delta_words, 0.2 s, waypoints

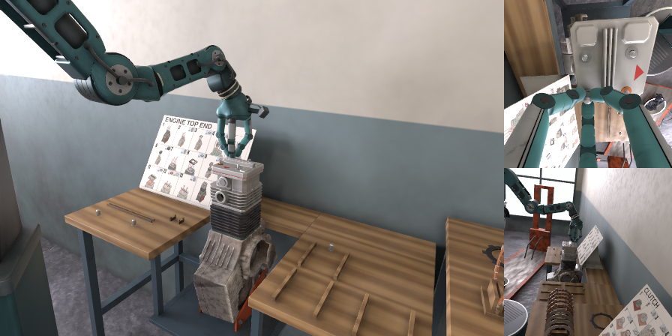R -42 238 845, -1 100 0, -89 -1 -45, 7, tips 0 -13 153, 10 6 152, -10 6 152. Base. Camera 485, 1 32 95, 100 -4 0

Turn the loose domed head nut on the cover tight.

R right 0 cw 30 close 7t500513494i487493492m514492492 B500500500
